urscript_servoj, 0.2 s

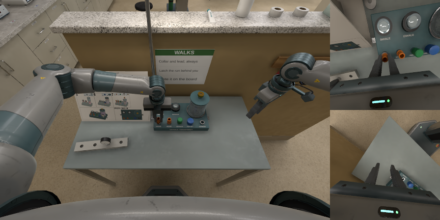R joints 75 71 -85 119 -99 84 18, 487 -412 209, 0 0 -100, -50 87 0, 41. L joints 73 20 -101 101 -109 78 -95, 527 35 82, -1 0 -100, 1 -100 0, 21. Torso joints 836. Base. Head 0 55. Camera 128 -2 750, 57 0 -82, 0 -100 0
servoj([1.3083, 1.2473, -1.4867, 2.0718, -1.7282, 1.4612, 0.3088]) # right
rq_move(174) # right
servoj([1.2784, 0.3547, -1.7572, 1.7708, -1.9029, 1.3552, -1.6579]) # left
rq_move(214) # left
set_torso([0.836])
set_base([0.000, 0.000, 0.0000])
set_head([0.0016, 0.9595])

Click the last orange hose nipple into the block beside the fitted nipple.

servoj([1.2524, 0.3481, -1.7708, 1.7430, -1.9285, 1.3325, -1.6680]) # left
rq_move(230) # left
set_base([0.000, 0.000, -0.0004])
